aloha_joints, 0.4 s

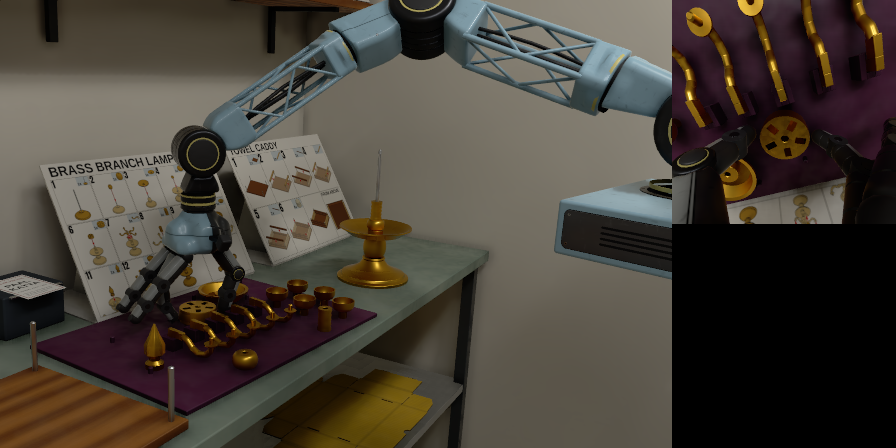R joints -12 68 43 76 -50 55 -13, 714 466 35, -1 0 -100, 21 98 0, 75, tips 0 -50 176, 30 124 157, 0 48 178, -30 124 157. Torso joints 559. Camera -275 1194 476, 66 -72 -23, -73 -68 5
[-0.202, 1.191, 0.744, 1.330, -0.871, 0.963, -0.230, 0.50, 0.000, -0.050, 0.176, 0.030, 0.124, 0.157, 0.000, 0.048, 0.178, -0.030, 0.124, 0.157, 0.559]

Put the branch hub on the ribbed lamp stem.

[-0.202, 1.191, 0.744, 1.330, -0.871, 0.963, -0.230, 0.31, 0.000, -0.037, 0.176, 0.030, 0.124, 0.157, 0.000, 0.035, 0.178, -0.030, 0.124, 0.157, 0.559]
